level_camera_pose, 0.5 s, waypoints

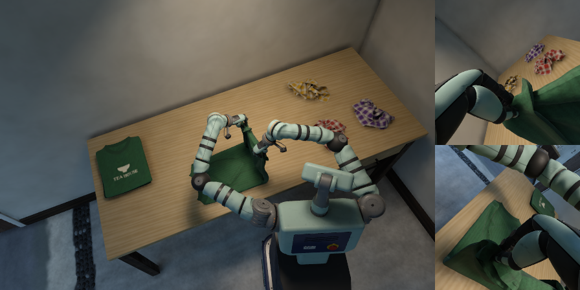R 89 1331 710, 13 99 5, -97 14 -21, 0, tips 12 28 105, 17 39 104, 6 40 105. L 19 1330 891, 32 94 13, -79 34 -51, 2, tips 10 -29 105, 18 -42 105, 4 -44 107. Base. Camera 2394, -8 86 50, 100 9 0
R522833427513599505403514479000t500500500i500500500m500500500 L505833473532594513421534449002t500500500i500500500m500500500 B500500500

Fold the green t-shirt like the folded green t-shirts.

R523833428t504532485i498482490m498491495 L505833473532594513421534449000t507466483i497522487m501514491 B499502499
